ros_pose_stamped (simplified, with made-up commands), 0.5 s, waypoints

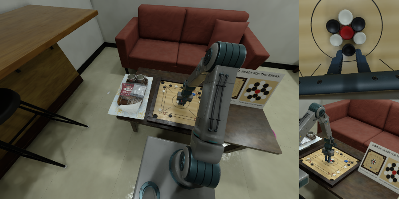R 525 16 525, 0 0 -100, 0 -100 0, 27. Base. Camera -6 167 1266, 56 13 -82, 23 -97 0
pose: {position: {x: 0.5252, y: 0.0160, z: 0.5250}, orientation: {x: 1.000, y: -0.001, z: -0.001, w: 0.001}}
gripper: {position: 0.0271}
base: {forward: 0.0000, left: 0.0000, turn_left: 0.000}

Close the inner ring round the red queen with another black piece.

pose: {position: {x: 0.5297, y: 0.0169, z: 0.5109}, orientation: {x: 1.000, y: -0.001, z: -0.002, w: 0.001}}
gripper: {position: 0.0381}
base: {forward: 0.0001, left: 0.0000, turn_left: 0.000}
